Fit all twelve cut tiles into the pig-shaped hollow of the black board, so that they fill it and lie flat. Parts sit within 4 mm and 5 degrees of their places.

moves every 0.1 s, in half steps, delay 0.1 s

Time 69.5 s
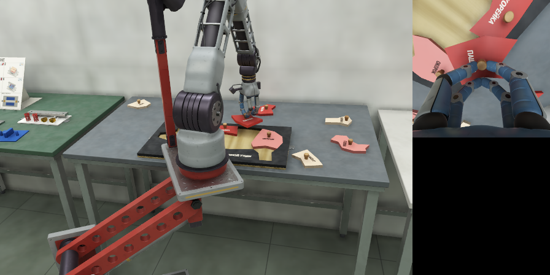C527 R537661617501600501469500595011t518488646i518515646m482505646r482496646e513523568

R472502368498582501500
R475506383498574501500
R480516407498558501500
R485528440498538501500
R492538471497520499500
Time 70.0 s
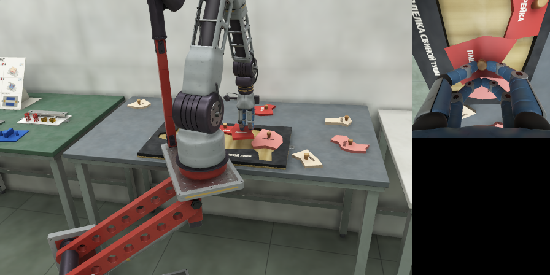C527 R531663589501600500529499596011t518488646i518515646m482505646r482496646e511514554

R499538491
R500526500500500500500
R500512500
hold
hold
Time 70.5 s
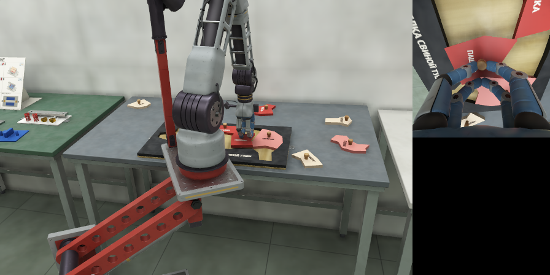C527 R530670587501600500534500594011t518488646i518515646m482505646r482496646e514518559

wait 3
R501500502
R501502502499500503500
R503504501
R502506499
R500508500
R500510500
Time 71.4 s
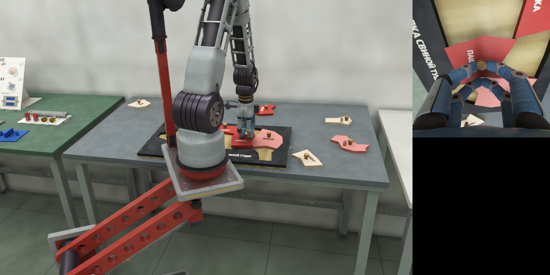C527 R530671587500600499534501594011t518488646i518515646m482505646r482496646e515518560

R500510500
R501510497
R501512497
R501512497
R502508499
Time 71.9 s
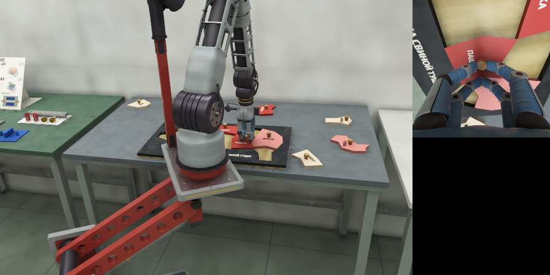C527 R530673586500600499534501594011t518488646i518515646m482505646r482496646e516520562

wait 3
R500502500t500511495i500482493m500482491r500518491
Rt500501500i500498500m500498500r500502500
Rt500499500i500501500m500501500r500499500
hold
Rt500500499m500500499r500500499
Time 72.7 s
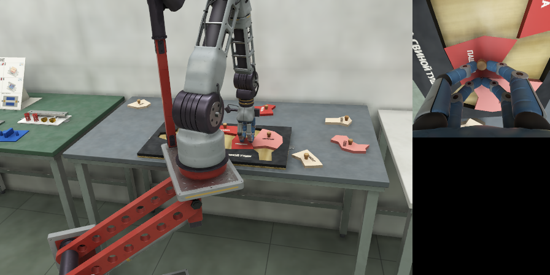C527 R531674586500600500534500594013t518487646i518516646m482507647r482494647e517521562

Rt500499499i500500499m500500499r500500499
Rt500496500i500503500m500503500r500497500
Ri500504500
Ri500503500m500503500r500497500
Ri500501500m500506500r500494500
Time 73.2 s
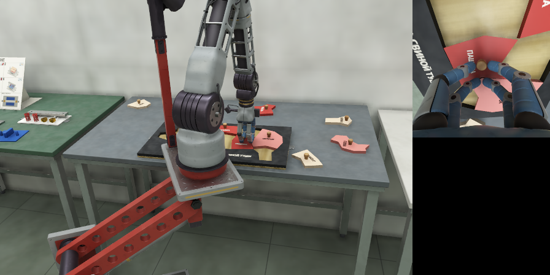C527 R531675586500600499534501594021t518483646i518520646m482510646r482491647e517521563

R500496500t500497501i500502501m500509500r500490500
R500486500t500494501i500505501m500511500r500488500
R500470500t500496500
R502452499t500498500i500502500
R514448503500504500500i500499500
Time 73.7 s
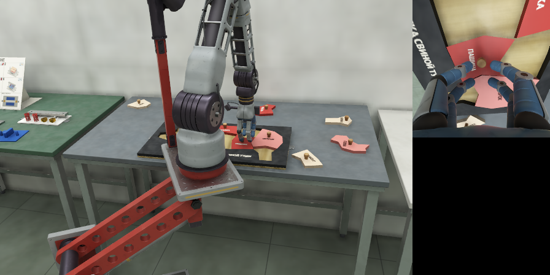C527 R531671586500600499534501594031t518478646i518525647m482521646r482479646e516519560

R537462511500514500500i500498500
R569482523500526500500
R599494531500536500500
R620498536500544500500
R629500540500548500500
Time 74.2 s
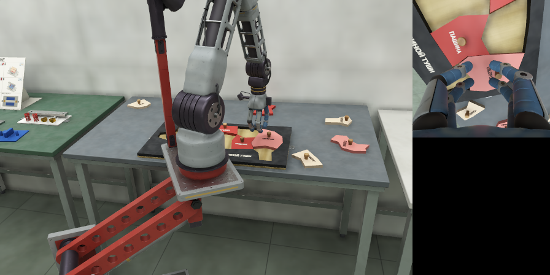C527 R543664590500600500548500588029t518478646i518523647m482522646r482478646e518517554

R629500540500548500500
R629500542500548500500
R629500542502548499500
R629500542502548499500
R629500542502548499500
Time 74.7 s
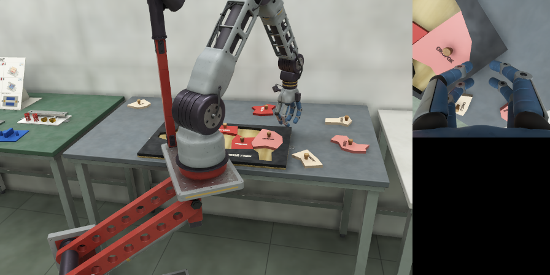C527 R579664601499600500582501557029t518478646i518523647m482522646r482477646e535526559

R627500543499548498500
R626500545499548498500
R626498545501548497500
R627498546502548499500
R628500548502548499500
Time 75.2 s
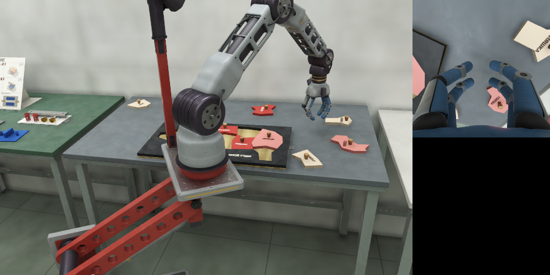C527 R611664612499600500598501518029t518478646i518523647m482522646r482477646e551542564

R622502547502546499500
R614504543501544497500
R604508542501540497500
R590520535501534497500
R571526529502526499500
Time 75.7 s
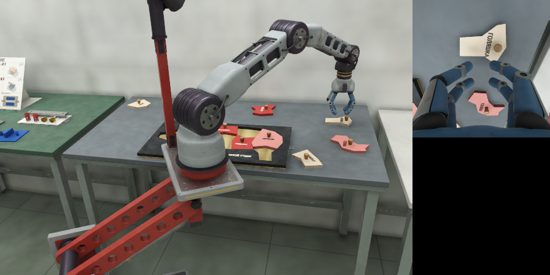C527 R639665623499600500598501480029t518478646i518523647m482522646r482477646e566569569

R543524517502514499500
R518516509
hold
hold
hold
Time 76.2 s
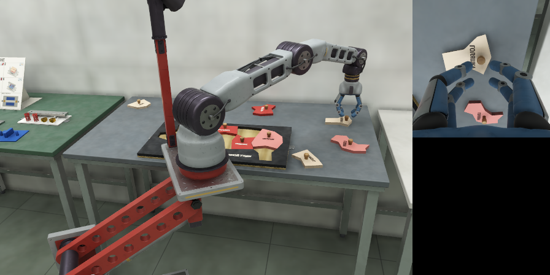C527 R647670626500600500596500472029t518478646i518523647m482522646r482478646e572588571

hold
hold
R500508500
R501518502t500501500i500498500m500499500r500501500
R501528502500502500500t500505500i500495500m500496500r500505500
R501530502i500495500
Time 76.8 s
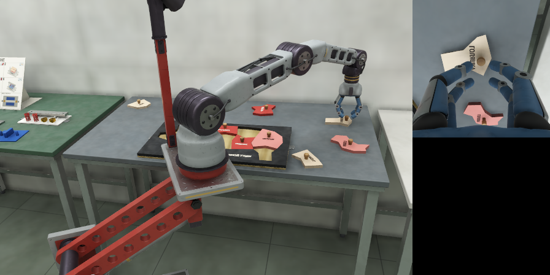C527 R647671626500600500596500472029t518478646i518522647m482522646r482478646e572589572

R500526500t500505500i500495500m500496500r500505500
R500518500t500505500i500495500m500496500r500505500
R500508500t500505500i500495500m500496500r500505500
Rt500505500i500495500m500496500r500505500
Rt500499500i500500499m500496500r500505500
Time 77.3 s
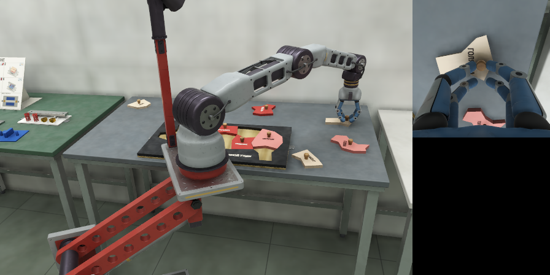C527 R647677626500600500596500471015t518485647i518516647m482516646r482486647e572592572

Ri500500499m500496500r500505500
Rm500496500r500505500
Rm500496500r500505500
Rm500496500r500505500
Rm500496500
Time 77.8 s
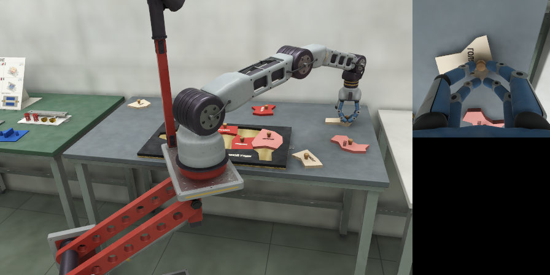C527 R647677626500600500596500471017t518484647i518516647m482510646r482493647e572592572

Rm500495500
Rm500495500
Rt500509497i500488496m500489495r500513494
Rt500517492i500476489m500478487r500524486
Rt500523489i500469483m500471480r500532479
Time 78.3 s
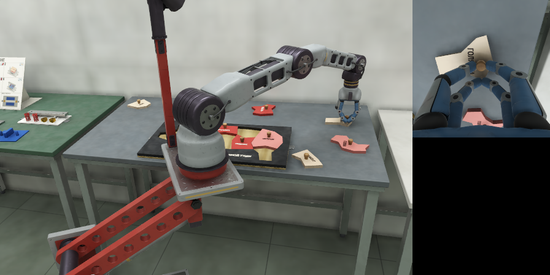C527 R647677626500600500596500471013t518485646i518515646m482506647r482495647e572592572

R500494500
R500486500m500471481
R499464498i500470484m500472482
R499440498500498500500
R487426492500492500500
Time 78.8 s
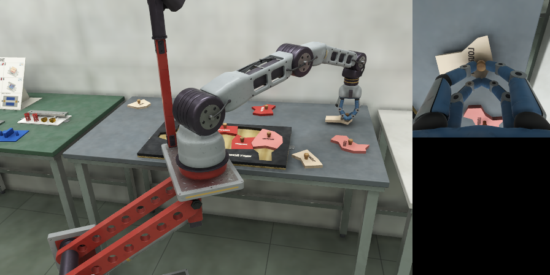C527 R647672626500600500596500471011t518487646i518514646m482505646r482496646e572590572

R468436478500484500500
R443456464500472500500
R424480450500462500500
R413494444500456500500
R401500437500452500500
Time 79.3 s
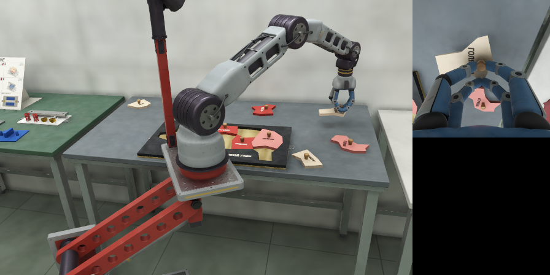C527 R635661619501600501600500492011t518487646i518514646m482505646r482496646e565564567

R393502433498448501500
R389502431498446501500
R389500431498444501500
R389502431498444501500
R389502434498444501500
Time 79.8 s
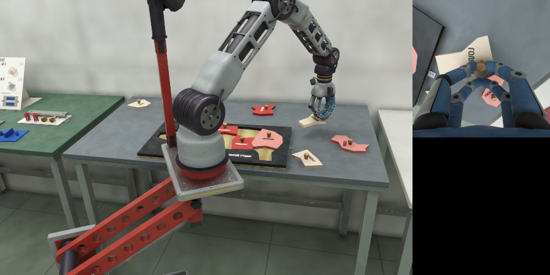C527 R608661602501600501593499538011t518487646i518514646m482505646r482496646e551538558

R390502435498446501500
R388500436501446502500
R388500436501446502500
R388500436498444501500
R388500436498444501500
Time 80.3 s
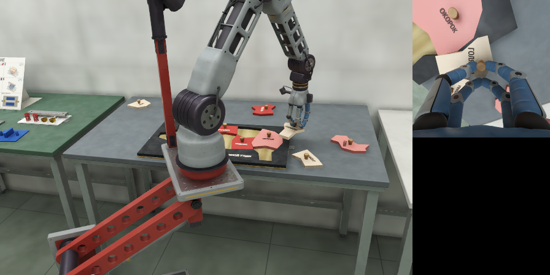C527 R583661587500600502568498573011t518487646i518514646m482505646r482496646e537523550

R389504438498446501500
R395514443498450501500
R408524452498456501500
R437534465499470503500
R466538482501484502500
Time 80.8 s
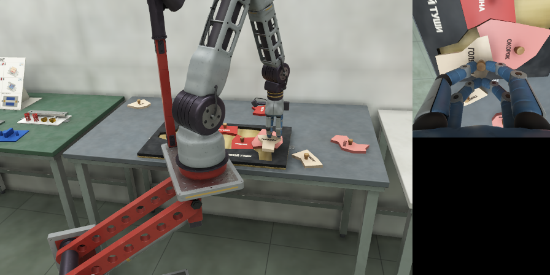C527 R554664572500600501527499596011t518487646i518514646m482505646r482496646e525515544

R487532495
R494520499500498500500
hold
hold
hold
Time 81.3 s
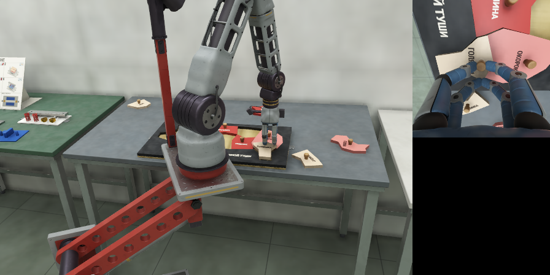C527 R552670570499600502522499597011t518487646i518514646m482505646r482496646e528518547

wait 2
R502500499498500501500
R501502502496498501500
R501504502494496502500
R499506503
R500508500498498501500
R500510500
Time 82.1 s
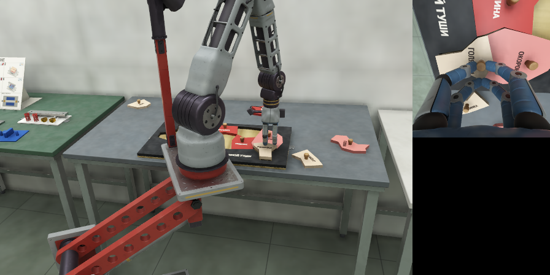C527 R552670570498600499521502598011t518487646i518514646m482505646r482496646e529518549

R500510500
R500510500
R500510500
R500512500
R500510500
